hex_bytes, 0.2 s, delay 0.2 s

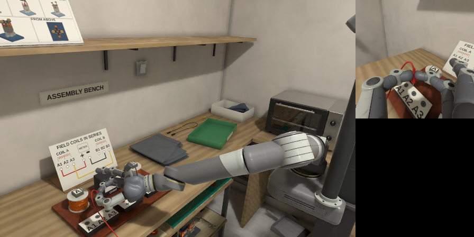R -254 588 753, -97 24 -5, -7 -9 99, 3, tips 0 -16 157, 30 94 176, 0 10 161, -30 95 176. Base. Camera 743, 2 36 93, 100 -5 0

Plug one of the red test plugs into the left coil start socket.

7667928967FB8AE80DFFF800800800800800800800800800800800800800800800
